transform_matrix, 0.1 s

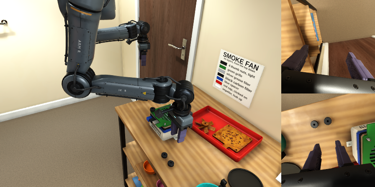R 305 -290 914, 0 0 -100, -30 95 0, 36. L 240 314 991, 0 0 -100, 0 100 0, 94. Base. Camera 89 -836 1482, 10 84 -54, 99 -12 0
right matrix: -0.953 -0.302 0.000 0.305 -0.302 0.953 0.003 -0.290 -0.001 0.003 -1.000 0.914; gripper: 0.036
left matrix: -1.000 0.000 -0.001 0.240 0.000 1.000 -0.001 0.314 0.001 -0.001 -1.000 0.991; gripper: 0.094
base: 0.000 0.000 0.000

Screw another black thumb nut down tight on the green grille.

right matrix: -0.718 -0.696 -0.004 0.282 -0.696 0.718 -0.006 -0.330 0.007 -0.001 -1.000 0.880
left matrix: -1.000 0.000 0.000 0.240 0.000 1.000 0.000 0.314 0.000 0.000 -1.000 0.991
